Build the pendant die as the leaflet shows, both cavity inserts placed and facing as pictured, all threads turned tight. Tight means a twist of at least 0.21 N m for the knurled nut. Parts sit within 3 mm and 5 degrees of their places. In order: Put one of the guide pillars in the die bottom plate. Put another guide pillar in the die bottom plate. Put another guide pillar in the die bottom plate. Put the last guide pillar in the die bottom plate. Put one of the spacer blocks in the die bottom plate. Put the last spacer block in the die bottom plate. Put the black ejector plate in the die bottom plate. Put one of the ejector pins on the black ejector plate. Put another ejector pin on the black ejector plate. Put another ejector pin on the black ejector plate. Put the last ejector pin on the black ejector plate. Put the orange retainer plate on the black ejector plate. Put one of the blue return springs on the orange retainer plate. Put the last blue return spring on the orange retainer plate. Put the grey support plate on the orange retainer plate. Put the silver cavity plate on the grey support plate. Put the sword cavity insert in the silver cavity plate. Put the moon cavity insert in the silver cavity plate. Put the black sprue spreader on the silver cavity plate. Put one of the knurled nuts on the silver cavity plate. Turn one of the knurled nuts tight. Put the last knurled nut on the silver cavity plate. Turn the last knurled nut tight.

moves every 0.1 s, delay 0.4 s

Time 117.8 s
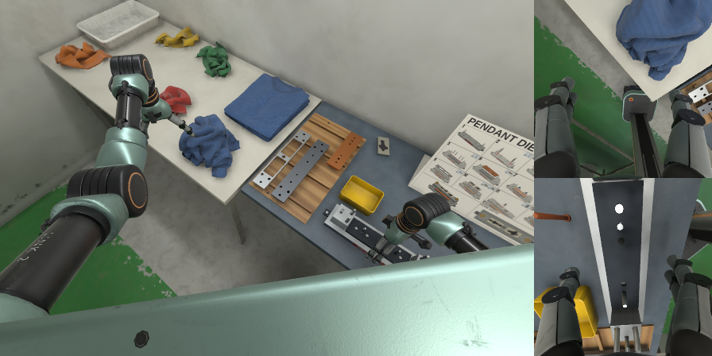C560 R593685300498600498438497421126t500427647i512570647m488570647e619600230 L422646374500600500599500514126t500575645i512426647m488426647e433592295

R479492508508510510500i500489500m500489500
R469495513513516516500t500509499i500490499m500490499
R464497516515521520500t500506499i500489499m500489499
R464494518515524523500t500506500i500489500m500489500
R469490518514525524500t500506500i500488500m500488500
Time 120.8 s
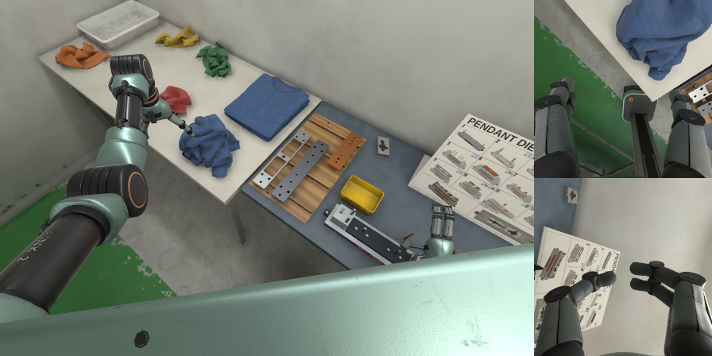C560 R620645309534489593467405500017t500483630i512516630m488516630e613592204 L422646374500600500599500514126t500575645i512426647m488426647e433592295

R532503455527517521500
R528506456528516521500
R522510459529515521500
R516514464529513521500
R511518469530512521500
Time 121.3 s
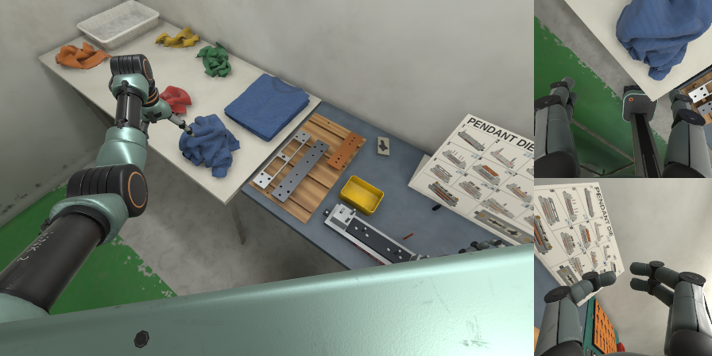C560 R643644285570477567504407464017t500483629i512516630m488516630e609593200 L422646374500600500599500514126t500575645i512426647m488426647e433592295

R506519477528510519500
R502518485523508515500
R499515492518505512500
R498513495516504511500
R497514496515504511500
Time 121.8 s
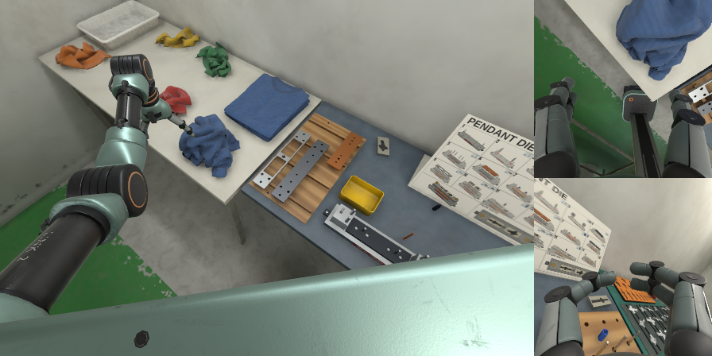C560 R654652265592481535519444420017t500483629i512516630m488516630e604597199 L422646374500600500599500514126t500575645i512426647m488426647e433592296

R495515499514504511500
R494516501514503510500
R494516502514503510500
R495520502513503510500
R496527500507502506500
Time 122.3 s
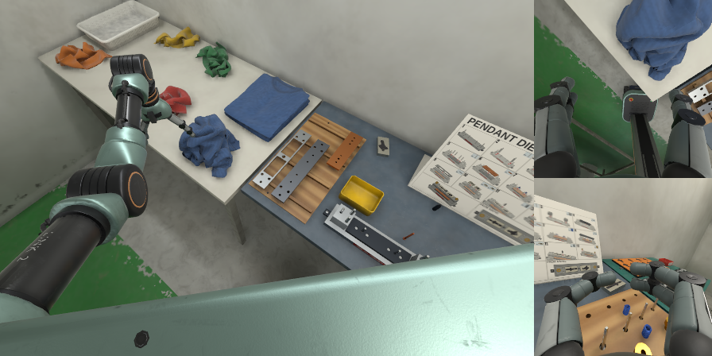C560 R653661261597493522520477405017t500483629i512516630m488516630e600601201 L422646374500600500599500514126t500575645i512426647m488426647e433592296

R498529499502500503500
R499517499
hold
R500500499
hold
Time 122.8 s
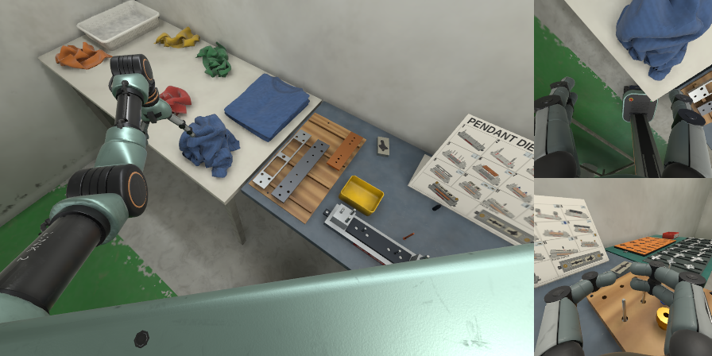C560 R651673262598504517517499401017t500483629i512516630m488516630e595607204 L422646374500600500599500514126t500575645i512426647m488426647e433592295

R500503499
R500514499
R499523498501501500500
R499523499
R499517499500500500500
R500509499
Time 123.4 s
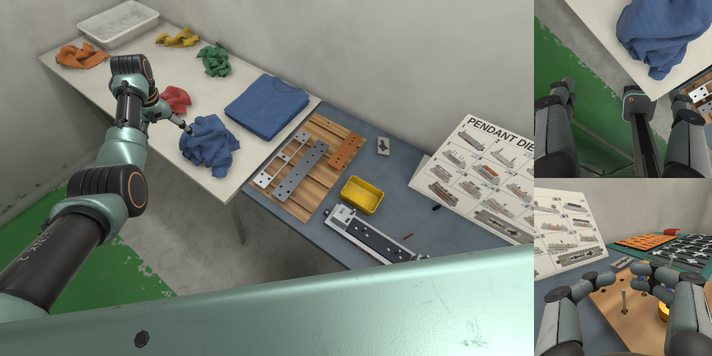C560 R651677262598504518518499402017t500483629i512516630m488516630e593609206 L422646374500600500599500514126t500575645i512426647m488426647e433592296

hold
hold
Rt500502500i500499500m500499500
Rt500505500i500495500m500495500
hold
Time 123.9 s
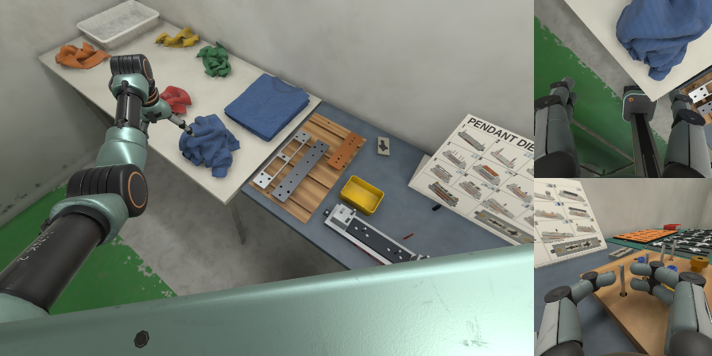C560 R651687262598504517517500402017t500483629i512516630m488516630e588616212 L422646374500600500599500514126t500575645i512426647m488426647e433592295

Rt500504500i500495500m500495500
Rt500503500i500495500m500495500
Rt500503500i500495500m500495500
Rt500503500i500495500m500495500
Rt500504500i500495500m500495500
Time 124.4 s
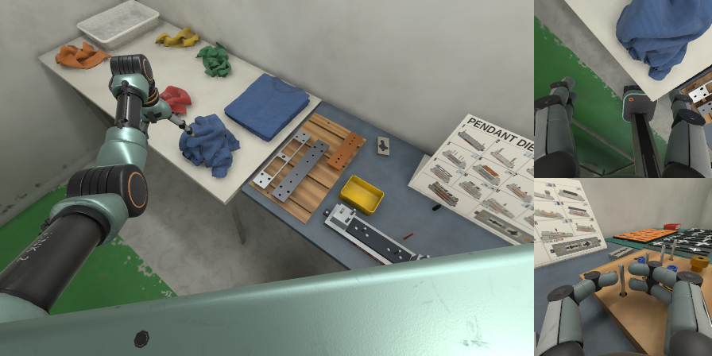C560 R651687262598504517517500402010t500486629i512513630m488513630e588615212 L422646374500600500599500514126t500575645i512426647m488426647e433592295

Rt500504500
Rt500501498i500499499m500499499
Rt500503496i500497497m500497497
Rt500505495i500496496m500496496
Rm500496497
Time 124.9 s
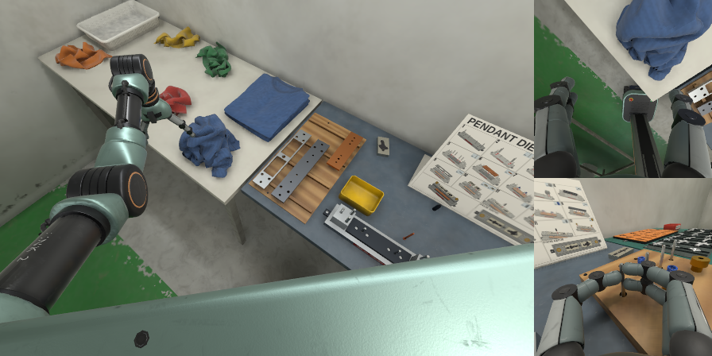C560 R651687262598504517517500402000t500490630i512507631m488507631e588615212 L422646374500600500599500514126t500575645i512426647m488426647e433592295

Rt500506497i500495498
Rm500495498
hold
Rt500506496i500495497
hold
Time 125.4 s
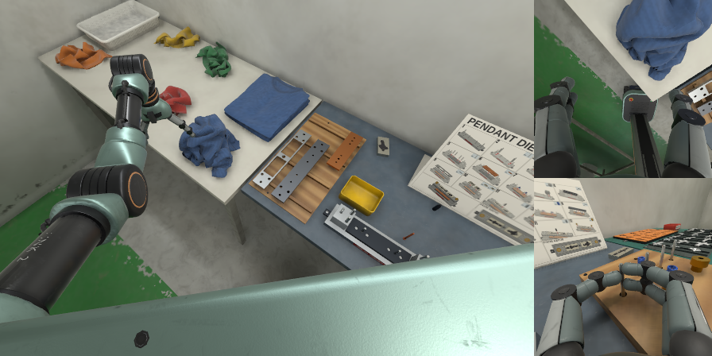C560 R651687262598504517517500402000t500490629i512507630m488507630e588615212 L422646374500600500599500514126t500575645i512426647m488426647e433592295

R499491499
R499479499
R498465500
R495454502500501500500
R483453510500503499500
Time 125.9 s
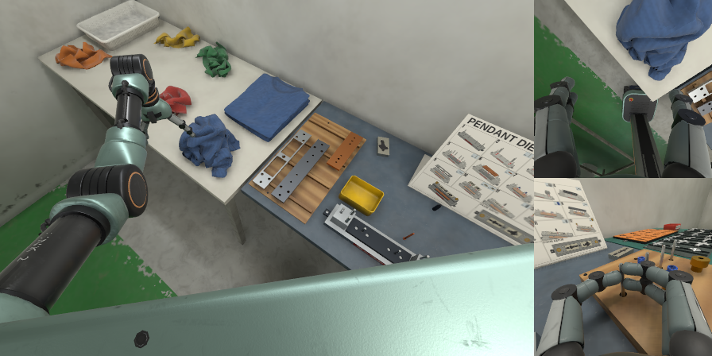C560 R651687262598504517517500402000t500490630i512507631m488507631e588615212 L422646374500600500599500514126t500575645i512426647m488426647e433592295

R468462519501506499500
R458472526501510498500
R453479531500513497500
R452484531500514497500
R451485531501514498500
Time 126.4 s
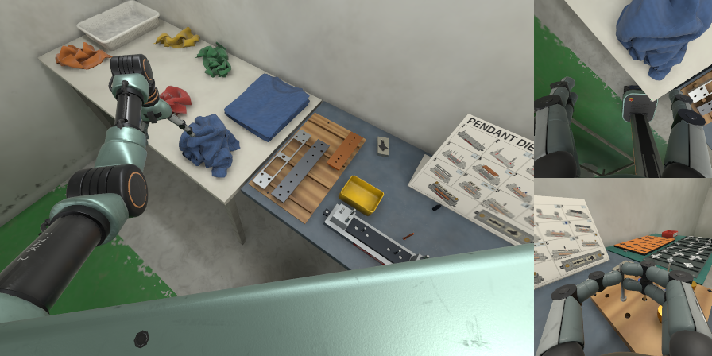C560 R647668264599505515515500401000t500490630i512507631m488507631e595606203 L422646374500600500599500514126t500575645i512426647m488426647e433592296

R452493530501513498500
R455505528500511498500
R467524521500507499500
R483542511500503500500
R495545502500501500500
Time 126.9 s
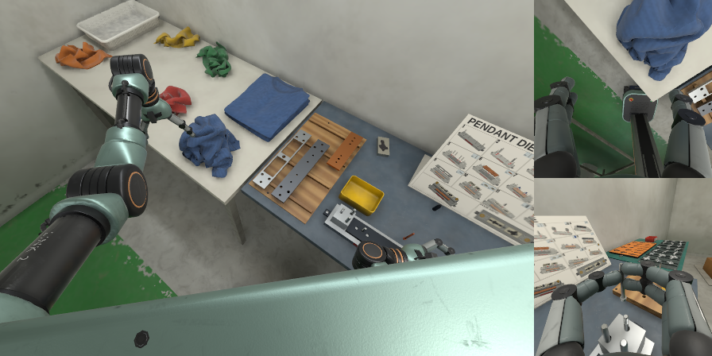C560 R623657279600502493493500400000t500490630i512507631m488507631e575620213 L422646374500600500599500514126t500575645i512426647m488426647e433592295

R499539499
R501525499
R500510499
R500502499
hold
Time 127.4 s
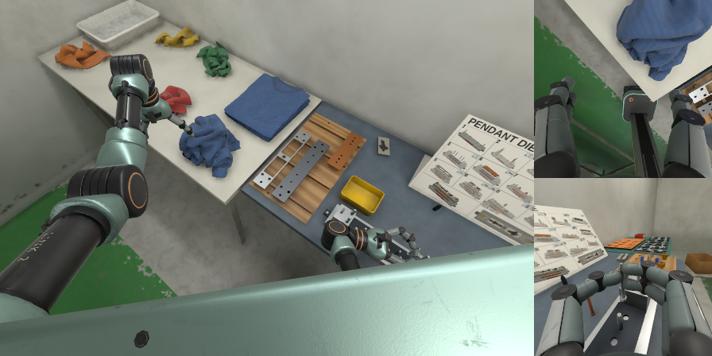C560 R609671288598499481481500402000t500490630i512507631m488507631e561627234 L422646374500600500599500514126t500575645i512426647m488426647e433592295

R500500499
hold
hold
hold
hold
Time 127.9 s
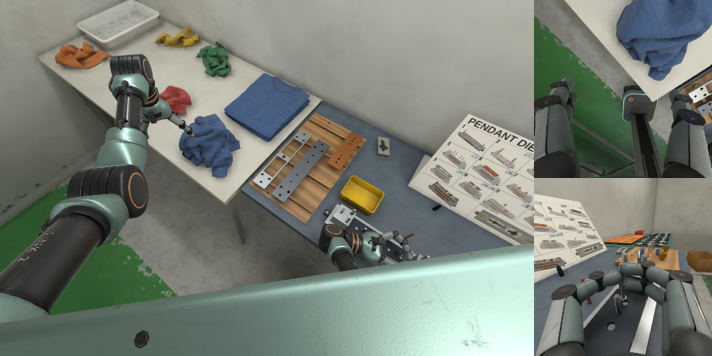C560 R609678288598500481481501402000t500490630i512507631m488507631e560628239 L422646374500600500599500514126t500575645i512426647m488426647e433592295

R500500498
R500502497499500500500
R500503498
R500503499
hold
R500501499
hold
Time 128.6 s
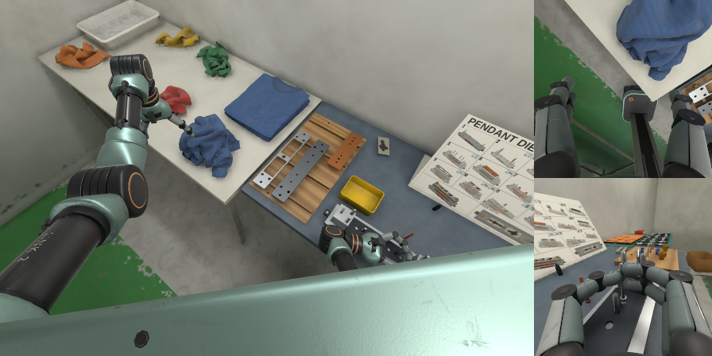C560 R609679288598500481481500402000t500490630i512507631m488507631e560628239 L422646374500600500599500514126t500575645i512426647m488426647e433592295

R500501499
hold
R500501499
R500501499
hold
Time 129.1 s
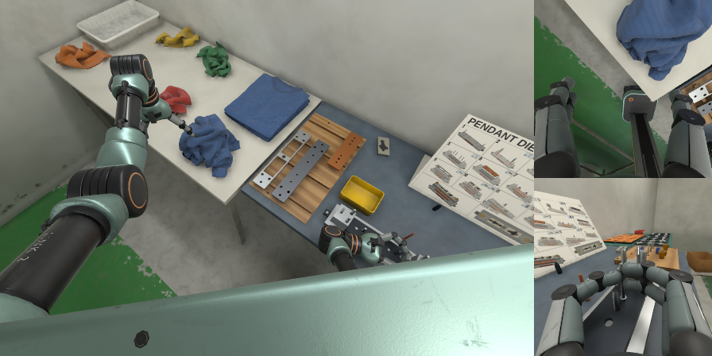C560 R609680288598500481481500402000t500490630i512507631m488507631e560628240 L422646374500600500599500514126t500575645i512426647m488426647e433592295

R500500499
R500500499
hold
hold
Rt500504498i500497498m500497498
Rt500501500i500499500m500499500
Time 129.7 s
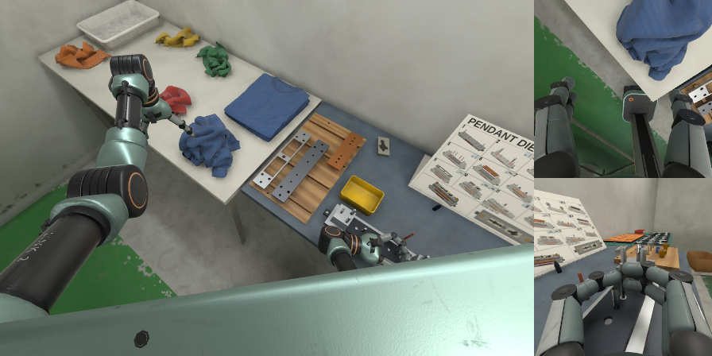C560 R608681288598500481481500402000t500490630i512507631m488507631e560628241 L422646374500600500599500514126t500575645i512426647m488426647e433592295

Rt500499500i500501500m500501500
Rt500497500i500503500m500503500
Rt500496500i500504500m500504500
Rt500493500i500509500m500509500
Rt500495500m500507500
hold
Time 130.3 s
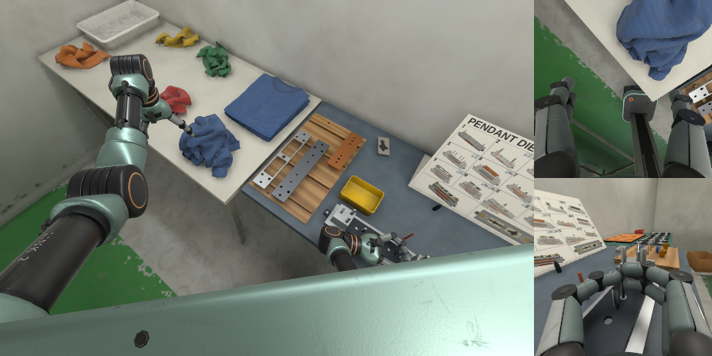C560 R608681288598500481481500402000t500490630i512507631m488507631e560628241 L422646374500600500599500514126t500575645i512426647m488426647e433592295

Ri500502500
hold
hold
hold
R500492499
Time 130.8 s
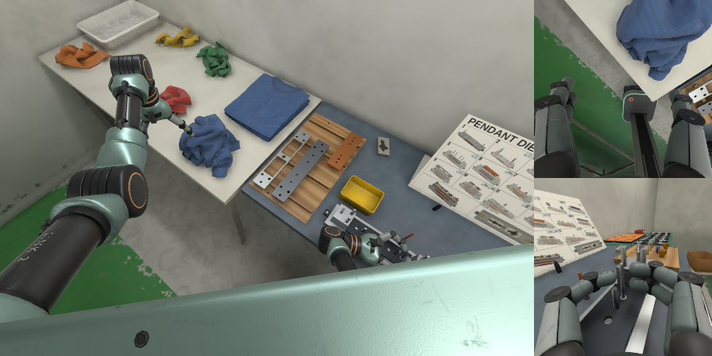C560 R608681288598500481481500402016t500482630i512516631m488516631e560628241 L422646374500600500599500514126t500575645i512426647m488426647e433592295

R500482499
R500472499
R500466499500500499500
R500467498
R500473499
R500484499
hold
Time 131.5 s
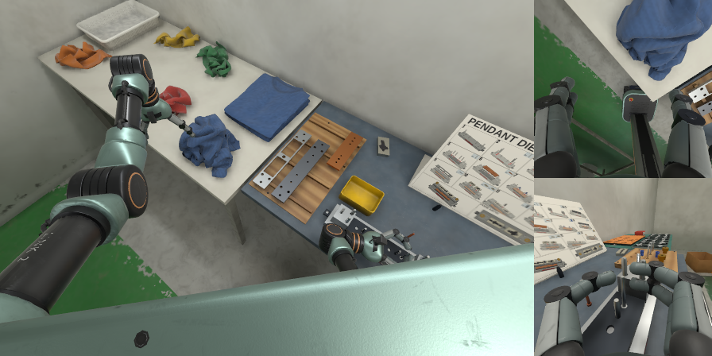C560 R608675288598500481481500402016t500482630i512516631m488516631e560627235 L422646374500600500599500514126t500575645i512426647m488426647e433592295

hold
hold
hold
B500499499
B495494490
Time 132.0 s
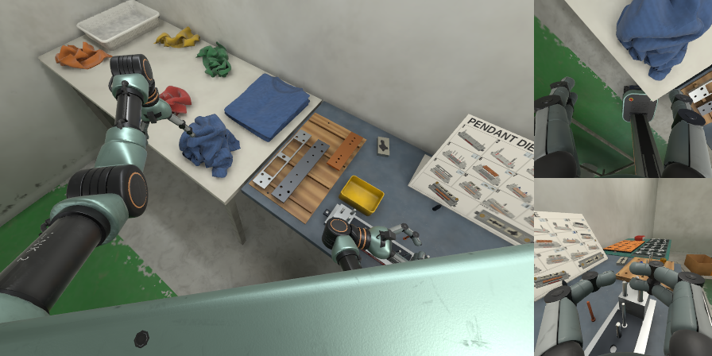C560 R608663288598500481481499402016t500482630i512516631m488516631e561626229 L422646374500600500599500514126t500575645i512426647m488426647e433592295

B487484474
B479474458
B473465445
B468461438
B468461437
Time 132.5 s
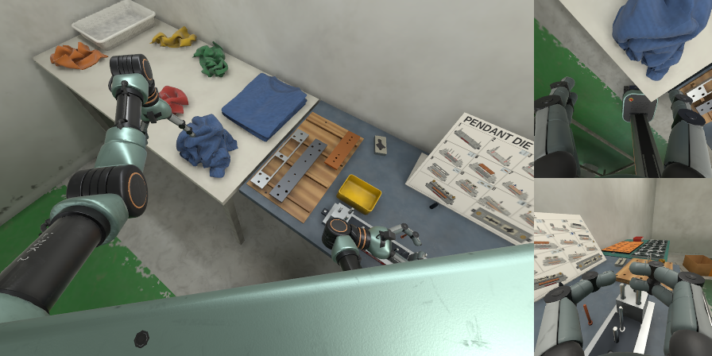C560 R609663287598499481481499402016t500482630i512516631m488516631e562626230 L423647374501600500599500514126t500575645i512426647m488426647e433592294

R499498499 B471465443
R495497500 B477472453
B485482469
B493492486
hold
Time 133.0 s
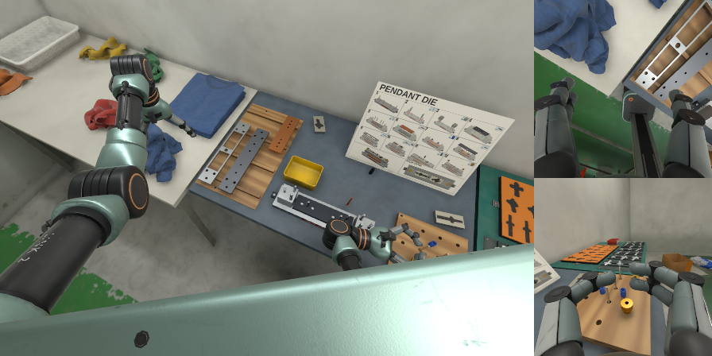C560 R608664288598500481481499402016t500482630i512516631m488516631e556626231 L422645374499600500599501514126t500575645i512426647m488426647e427592294

hold
hold
hold
hold
hold
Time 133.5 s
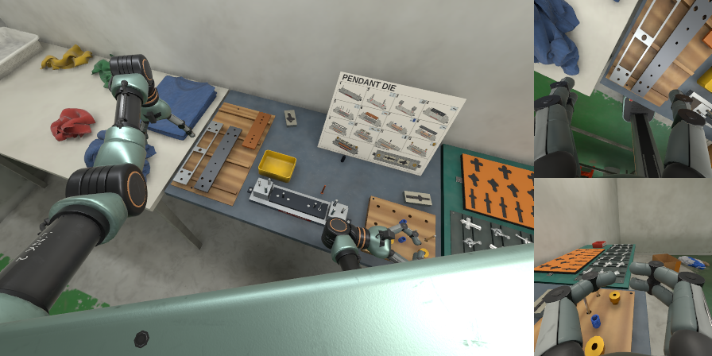C560 R608663288598499481481499402016t500482630i512516631m488516631e560626230 L422646374500600500599500514126t500575645i512426647m488426647e433591296

hold
hold
hold
R500502505500492500500
R501505510500483501500
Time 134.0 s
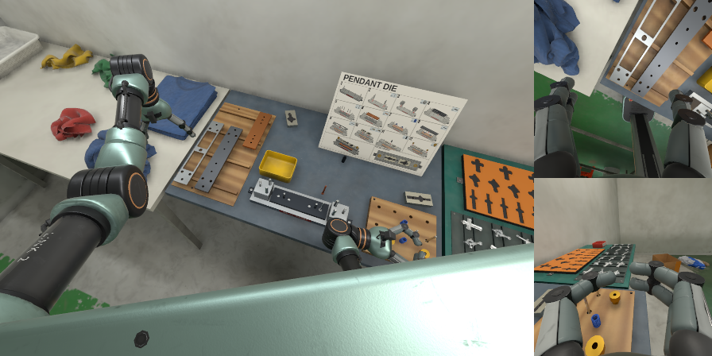C560 R608664288598499481481500402016t500482630i512516631m488516631e560626230 L422646374500600500599500514126t500575645i512426647m488426647e433592295

R502506512500474502500
R502506513500468502500
R501506513500464502500
R502506513500463502500
R503506512500462502500
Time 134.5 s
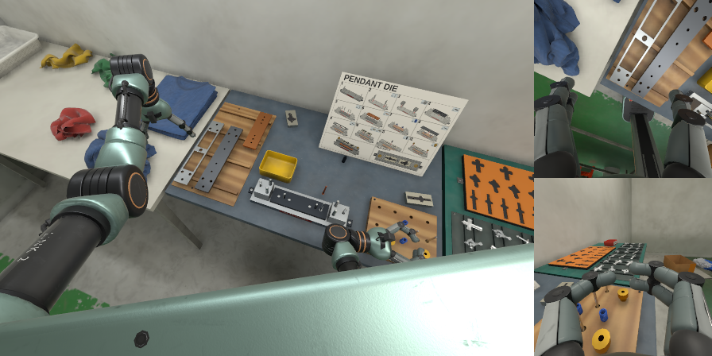C560 R609665292600500498498499400016t500482630i512516631m488516631e560626226 L422646374500600500599500514126t500575645i512426647m488426647e433592295

R503506513499462502500
R504506513498461502500
R504507514498462501500
R504508515498462501500
R504509517498465501500
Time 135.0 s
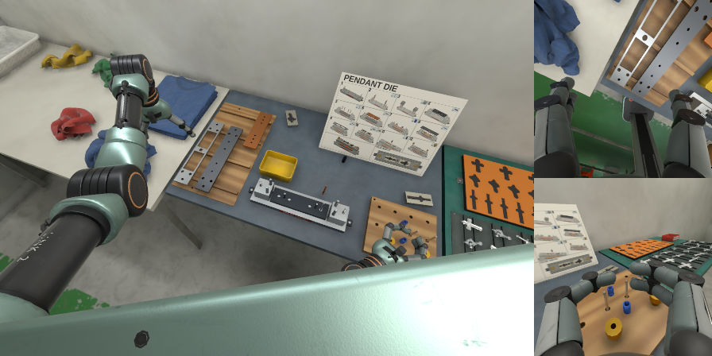C560 R610669301580503560560500420016t500482630i512516631m488516631e569617206 L422646374500600500599500514126t500575645i512426647m488426647e433592295

R504511516498471501500
R503512513499480501500
R501508507499489501500
hold
hold
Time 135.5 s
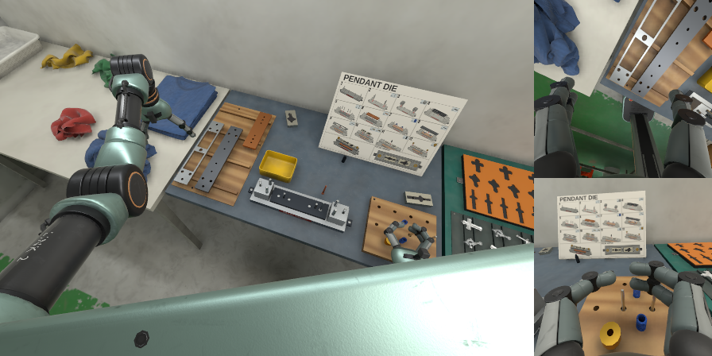C560 R610674311525508597597499475016t500482630i512516631m488516631e595607204 L422646374500600500599500514126t500575645i512426647m488426647e433592296

hold
R500511498
R500523499
R499523500
R499518499
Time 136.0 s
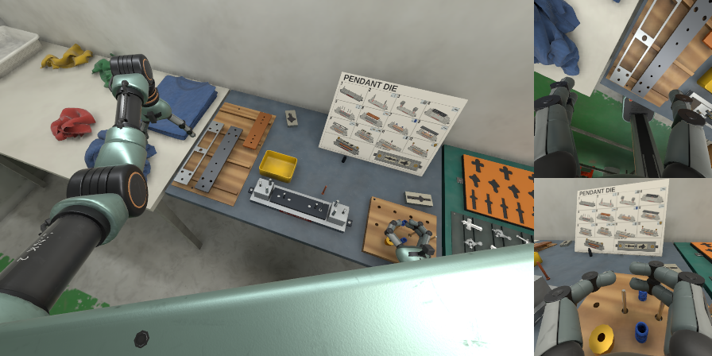C560 R610677314511509599599500489016t500482630i512516631m488516631e601607209 L422646374500600500599500514126t500575645i512426647m488426647e433592295

R500510499
R500503499
hold
hold
Rt500506500i500495500m500495500
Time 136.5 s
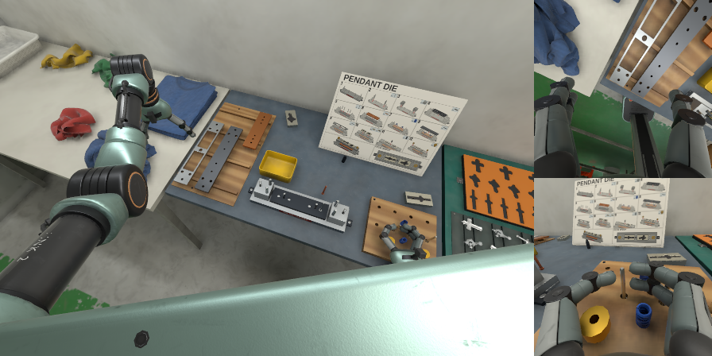C560 R610687313511509599599500489016t500482630i512516631m488516631e595613214 L422646374500600500599500514126t500575645i512426647m488426647e433592295

hold
Rt500506500i500494500m500495500
Rt500504499i500494499m500494499
Rt500503500i500494500m500495500
Rt500504500i500495500m500495500
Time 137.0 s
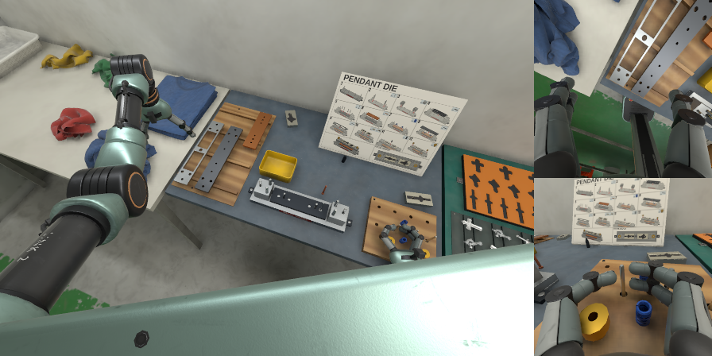C560 R610687313511509599599500489012t500485630i512514631m488514631e595614215 L422646374500600500599500514126t500575645i512426647m488426647e433592295

Rt500500499i500499499m500500499
Rt500502497i500498498m500499498
Rt500504497i500496498m500496498
hold
Ri500496499m500496499
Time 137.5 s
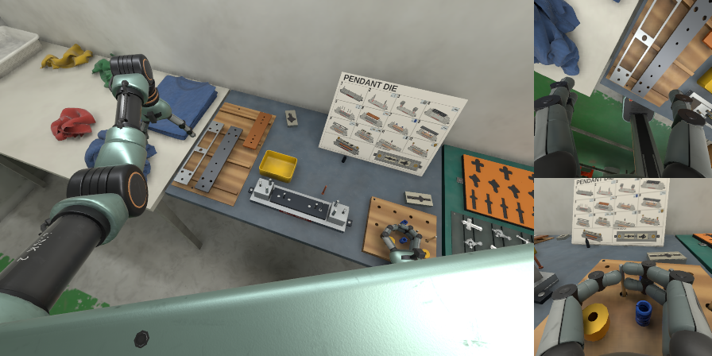C560 R610687313511509599599500489000t500490631i512507631m488507631e595614215 L422646374500600500599500514126t500575645i512426647m488426647e433592295

Rt500503499i500497499m500497499
Rt500503499m500497499
hold
Rt500499500i500501500m500501500
Rt500493501i500508501m500508501
Rt500489501i500512501m500512501
Rt500490501i500511501m500511501
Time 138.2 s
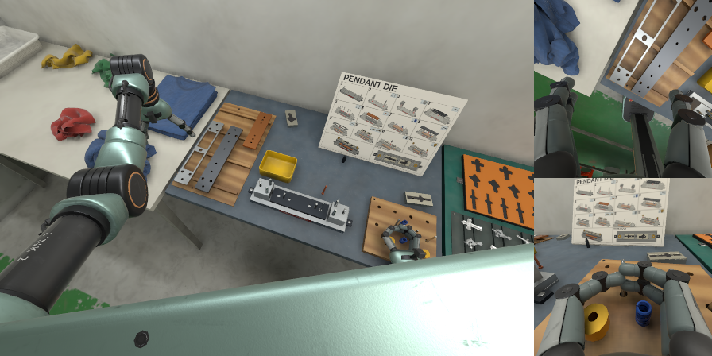C560 R610687313511509599599500489000t500495628i512503629m488503629e595614215 L422646374500600500599500514126t500575645i512426647m488426647e433592295

Rt500494501
hold
hold
hold
hold
R500498501497506499500
